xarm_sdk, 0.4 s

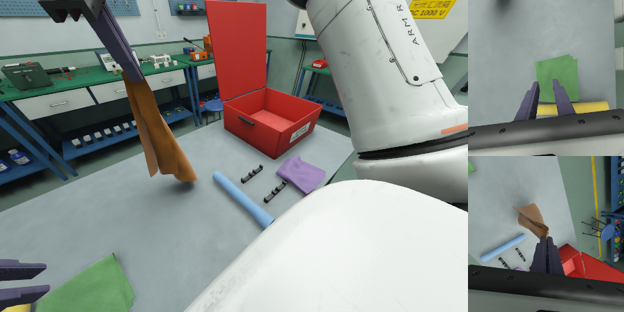R 532 -139 1219, 33 -24 -91, 78 -48 41, 2. L 399 163 971, 14 -17 -98, -99 -2 -13, 30. Base. Head -42 42. Camera 132 -56 1308, 55 -50 -67, -67 -74 0
right.set_servo_cartesian([532.0, -139.0, 1219.5, 156.0, 1.8, 57.8])
right.set_gripper_position(13)
left.set_servo_cartesian([399.5, 162.9, 970.6, -172.2, -10.0, -90.0])
left.set_gripper_position(199)
base.move(0.0, 0.0, 0.0)
head.move(-41.9, 42.1)

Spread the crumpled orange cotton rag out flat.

right.set_servo_cartesian([517.7, -114.5, 1230.3, 158.1, 7.1, 70.6])
right.set_gripper_position(1)
left.set_servo_cartesian([399.2, 163.0, 970.3, -172.2, -10.0, -90.0])
base.move(-0.1, 0.0, 0.0)
head.move(-41.8, 42.1)
